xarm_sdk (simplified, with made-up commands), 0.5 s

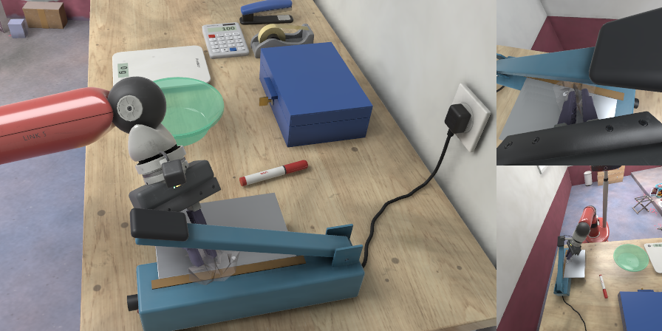R 677 -166 870, 28 -57 -78, -90 -43 0, 12. Camera 639 -589 1443, 17 70 -69, 98 -21 2
arm.set_servo_cartesian([676.6, -166.0, 869.6, -179.8, -39.1, -64.4])
arm.set_gripper_position(90)

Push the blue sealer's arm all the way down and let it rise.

arm.set_servo_cartesian([676.5, -165.0, 871.0, -180.0, -39.1, -64.2])
arm.set_gripper_position(230)
